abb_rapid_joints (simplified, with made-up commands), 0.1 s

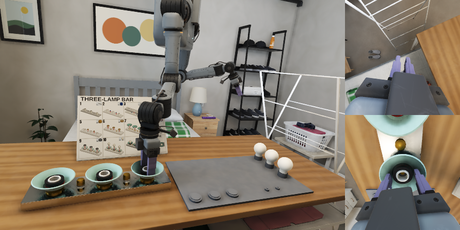R joints 1 -8 82 91 19 -83 39, 73 -584 71, 0 -1 -100, -64 77 0, 63. L joints -14 10 1 124 -5 -82 4, 438 301 271, 48 13 -87, -4 -98 -17, 14. Torso joints 779. Base. Camera 292 -1194 446, -22 94 -26, 97 24 8
T_ROB_R: MoveAbsJ [1.0,-7.8,82.5,91.1,18.6,-82.8,39.1], v10, fine, tool0;
T_ROB_R: g_MoveTo 62.8;
T_ROB_L: MoveAbsJ [-13.9,9.6,1.4,124.1,-5.2,-82.0,3.8], v10, fine, tool0;
T_ROB_L: g_MoveTo 14.0;
Set_torso [778.9];
Set_base [0.0,0.0,0.0];

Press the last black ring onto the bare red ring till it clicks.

T_ROB_R: MoveAbsJ [1.1,-7.7,82.5,90.8,18.5,-82.6,39.0], v20, fine, tool0;
T_ROB_R: g_MoveTo 67.9;
